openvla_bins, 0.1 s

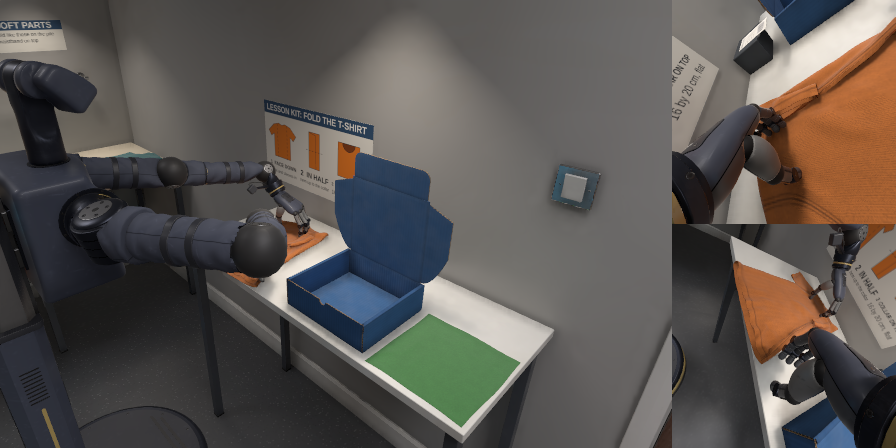R -202 132 1237, -1 90 43, -9 -43 90, 37, tips 15 21 124, 21 72 126, 4 73 125, -13 73 121, -28 75 109. L -158 25 1560, -1 90 44, -89 -21 41, 70, tips 15 -5 124, 21 -89 125, 4 -89 125, -13 -90 122, -28 -91 109. Base. Camera 1549, 1 -90 -44

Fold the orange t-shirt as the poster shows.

126 128 131 128 122 125 99 128 128 128 128 129 128 128 128 128 128 128 128 128 129 128 128 128 128 128 128 128 187 129 128 128 128 128 128 128 128 128 128 128 128 128 128 128 128 128 128
